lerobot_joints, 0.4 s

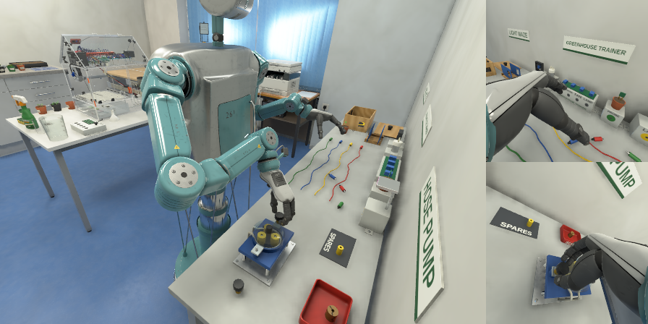R joints 56 36 -81 126 22 -111 109, 395 -161 109, 0 0 -100, 85 -53 0, 33, tips 15 23 124, 24 71 126, 7 71 126. L joints -24 23 20 144 13 -56 79, 396 343 202, 66 -40 -63, -59 -80 -11, 96, tips 15 12 123, 21 -106 124, 4 -106 125. Torso joints 389. Base. Camera 572 -658 575, -46 74 -49, 83 55 4
{"right_j1.pos": 55.6, "right_j2.pos": 36.1, "right_j3.pos": -80.8, "right_j4.pos": 126.1, "right_j5.pos": 21.6, "right_j6.pos": -110.9, "right_j7.pos": 109.0, "right_grip.pos": 35, "right_thumb_x.pos": 15.1, "right_thumb_y.pos": 22.8, "right_thumb_z.pos": 124.4, "right_index_x.pos": 23.7, "right_index_y.pos": 71.3, "right_index_z.pos": 125.7, "right_middle_x.pos": 6.6, "right_middle_y.pos": 71.1, "right_middle_z.pos": 125.6, "left_j1.pos": -24.1, "left_j2.pos": 23.2, "left_j3.pos": 19.7, "left_j4.pos": 143.8, "left_j5.pos": 12.6, "left_j6.pos": -56.4, "left_j7.pos": 79.0, "left_grip.pos": 100, "left_thumb_x.pos": 15.1, "left_thumb_y.pos": 11.9, "left_thumb_z.pos": 123.1, "left_index_x.pos": 21.2, "left_index_y.pos": -105.6, "left_index_z.pos": 124.3, "left_middle_x.pos": 4.1, "left_middle_y.pos": -106.1, "left_middle_z.pos": 125.3, "t1.pos": 388.9, "forward.pos": 0.0, "left.pos": 0.0, "turn_left.pos": 0.0}

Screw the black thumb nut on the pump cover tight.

{"right_j1.pos": 61.1, "right_j2.pos": 51.6, "right_j3.pos": -87.0, "right_j4.pos": 131.5, "right_j5.pos": 23.2, "right_j6.pos": -76.8, "right_j7.pos": 78.4, "right_grip.pos": 35, "right_thumb_x.pos": 14.5, "right_thumb_y.pos": 22.3, "right_thumb_z.pos": 124.4, "right_index_x.pos": 23.6, "right_index_y.pos": 71.3, "right_index_z.pos": 125.7, "right_middle_x.pos": 6.6, "right_middle_y.pos": 71.0, "right_middle_z.pos": 125.6, "left_j1.pos": -24.0, "left_j2.pos": 23.2, "left_j3.pos": 19.7, "left_j4.pos": 143.9, "left_j5.pos": 12.7, "left_j6.pos": -56.5, "left_j7.pos": 79.0, "left_grip.pos": 100, "left_thumb_x.pos": 15.1, "left_thumb_y.pos": 11.9, "left_thumb_z.pos": 123.1, "left_index_x.pos": 21.2, "left_index_y.pos": -105.6, "left_index_z.pos": 124.3, "left_middle_x.pos": 4.1, "left_middle_y.pos": -106.1, "left_middle_z.pos": 125.3, "t1.pos": 388.3, "forward.pos": 0.0, "left.pos": 0.0, "turn_left.pos": 0.0}
